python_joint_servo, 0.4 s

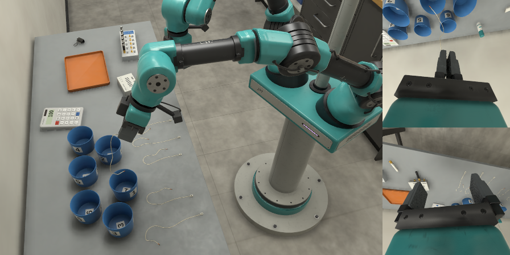R joints -12 15 116 -24 55 27, 509 -261 203, 0 0 -100, 0 100 0, 94. L joints -24 57 43 -26 60 -10, 861 20 288, 48 -11 -87, 56 80 21, 5. Camera 1074 593 972, -39 -54 -75, -81 59 0
right.servo_j([-0.202, 0.268, 2.033, -0.423, 0.958, 0.468])
right.gripper.move(0.094)
left.servo_j([-0.417, 0.999, 0.745, -0.452, 1.044, -0.172])
left.gripper.move(0.005)

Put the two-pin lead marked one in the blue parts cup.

left.servo_j([-0.397, 0.997, 0.867, -0.464, 0.943, -0.152])
